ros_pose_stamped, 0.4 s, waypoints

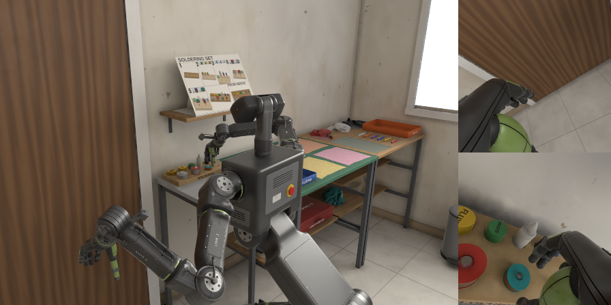R 564 -279 71, 7 2 -100, 91 -42 5, 50, tips 15 14 125, 24 79 125, 6 79 125, -10 40 66, -21 39 59. L 156 570 64, 0 0 -100, -100 0 0, 96, tips 15 12 123, 21 -106 124, 4 -106 125, -13 -107 122, -28 -104 102. Base. Camera -716 1004 711, 63 -71 -31, -75 -67 0
right_pose: {position: {x: 0.5644, y: -0.2785, z: 0.0708}, orientation: {x: 0.842, y: 0.538, z: 0.034, w: 0.010}}
right_gripper: {position: 0.0500}
right_thumb: {thumb_x: 0.0148, thumb_y: 0.0143, thumb_z: 0.1246}
right_index: {index_x: 0.0236, index_y: 0.0794, index_z: 0.1254}
right_middle: {middle_x: 0.0062, middle_y: 0.0792, middle_z: 0.1253}
right_ring: {ring_x: -0.0096, ring_y: 0.0404, ring_z: 0.0660}
right_little: {little_x: -0.0215, little_y: 0.0387, little_z: 0.0593}
left_pose: {position: {x: 0.1565, y: 0.5696, z: 0.0641}, orientation: {x: 0.707, y: -0.707, z: 0.001, w: 0.001}}
left_gripper: {position: 0.0960}
left_thumb: {thumb_x: 0.0150, thumb_y: 0.0120, thumb_z: 0.1231}
left_index: {index_x: 0.0211, index_y: -0.1056, index_z: 0.1242}
left_middle: {middle_x: 0.0040, middle_y: -0.1062, middle_z: 0.1253}
left_ring: {ring_x: -0.0126, ring_y: -0.1069, ring_z: 0.1215}
left_little: {little_x: -0.0281, little_y: -0.1044, little_z: 0.1022}
base: {forward: 0.0000, left: 0.0000, turn_left: 0.000}

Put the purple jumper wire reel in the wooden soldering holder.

right_pose: {position: {x: 0.4953, y: -0.3224, z: 0.0640}, orientation: {x: 0.806, y: 0.584, z: 0.089, w: -0.039}}
right_gripper: {position: 0.0504}
right_thumb: {thumb_x: 0.0149, thumb_y: 0.0144, thumb_z: 0.1246}
right_index: {index_x: 0.0235, index_y: 0.0795, index_z: 0.1254}
right_middle: {middle_x: 0.0062, middle_y: 0.0797, middle_z: 0.1253}
right_ring: {ring_x: -0.0096, ring_y: 0.0408, ring_z: 0.0656}
right_little: {little_x: -0.0213, little_y: 0.0387, little_z: 0.0593}
left_pose: {position: {x: 0.1557, y: 0.5689, z: 0.0648}, orientation: {x: 0.707, y: -0.707, z: 0.000, w: 0.000}}
